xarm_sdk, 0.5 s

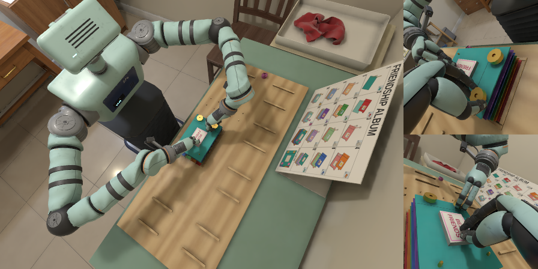R 511 -24 866, 0 48 -88, 62 69 38, 0, tips 12 35 103, 18 42 105, 3 40 104. L 548 77 859, 0 -1 -100, 48 88 -1, 18, tips 16 -24 104, 18 -56 105, 3 -52 105. Base. Camera 739 -164 1551, -29 24 -93, 84 53 -13
right.set_servo_cartesian([510.7, -24.0, 865.9, 156.8, -17.3, 145.2])
right.set_gripper_position(0)
right.move_thumb(11.7, 34.8, 103.4)
right.move_index(18.0, 41.9, 105.0)
right.move_middle(3.4, 40.5, 104.3)
left.set_servo_cartesian([548.2, 77.2, 859.0, -179.7, 0.1, 151.6])
left.set_gripper_position(185)
left.move_thumb(15.9, -24.0, 103.7)
left.move_index(17.7, -56.5, 105.1)
left.move_middle(3.4, -52.0, 104.6)
base.move(0.0, 0.0, 0.0)

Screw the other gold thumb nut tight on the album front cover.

right.set_servo_cartesian([510.6, -23.7, 863.7, 157.0, -17.4, 145.1])
right.move_thumb(12.0, 37.7, 103.0)
right.move_index(17.8, 39.1, 104.3)
right.move_middle(3.2, 39.7, 104.5)
left.set_servo_cartesian([547.4, 76.4, 858.6, -179.8, 0.1, 141.3])
left.set_gripper_position(27)
left.move_thumb(11.3, -46.0, 94.7)
left.move_index(17.0, -38.2, 98.4)
left.move_middle(4.1, -45.5, 101.6)
